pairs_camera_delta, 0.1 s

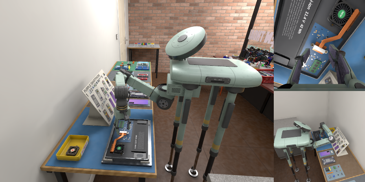R -83 226 887, 0 89 45, -91 18 -37, 59. Base. Camera 651, 0 -89 -45

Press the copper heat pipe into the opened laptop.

position x=+0 y=+1 z=+0 rotation rx=-0.1 ry=+12.7 rz=+6.3 grip=+8 | base forward=+0 left=+0 turn_left=+0.0
